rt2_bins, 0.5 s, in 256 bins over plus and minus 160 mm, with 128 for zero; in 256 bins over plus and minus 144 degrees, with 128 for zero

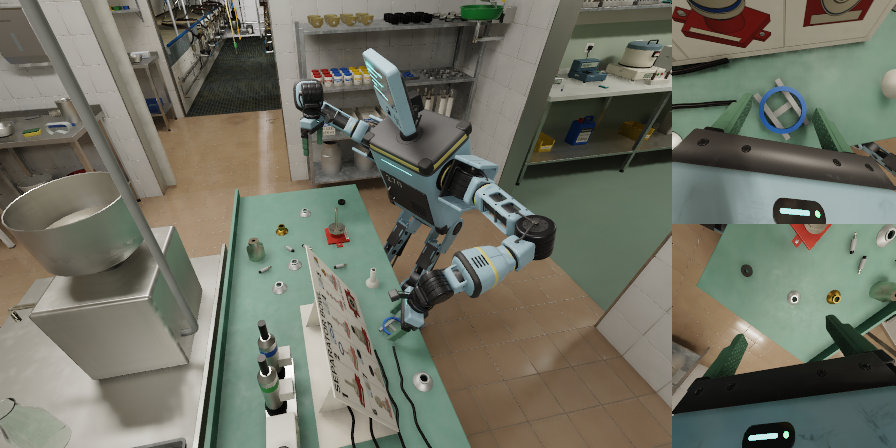R 388 -251 318, 5 0 -100, 86 51 4, 110. L 549 409 27, 31 -33 -89, -72 -69 0, 84. Base. Camera 1015 780 875, -45 -64 -62, -81 59 -2

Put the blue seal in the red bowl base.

0 128 128 128 128 128 128 0 128 128 128 128 128 128 147 128 128 128
